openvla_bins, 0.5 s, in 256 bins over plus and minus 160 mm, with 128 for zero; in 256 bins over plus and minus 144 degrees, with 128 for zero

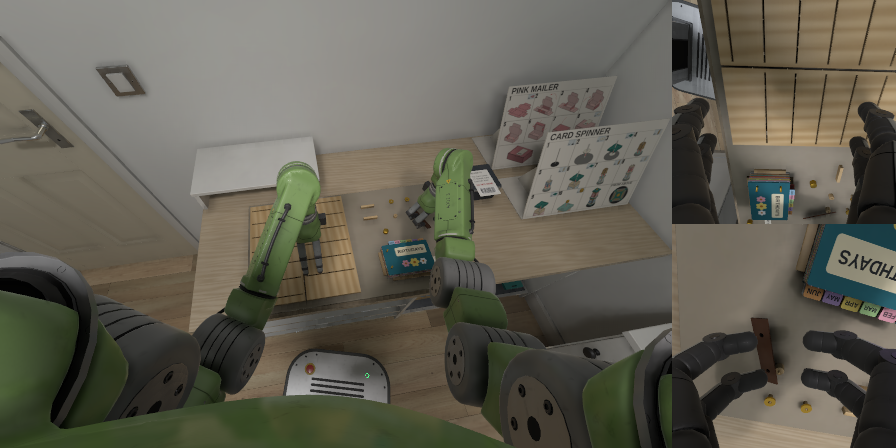R 290 -16 873, 0 52 86, -90 37 -22, 35, tips 18 -28 131, 18 23 130, -18 22 130, -18 -23 130. L -72 55 720, 0 51 86, -16 -85 51, 126, tips 18 74 147, 18 -75 147, -18 -74 147, -18 74 147. Base. Camera 813, 0 -52 -86

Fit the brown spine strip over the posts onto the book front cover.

137 122 155 128 127 126 70 128 128 128 128 128 128 128 129 128 128 127 128 128 128 128 128 128 128 255 128 128 128 128 128 128 128 128 128 128 128 128 128 128 128
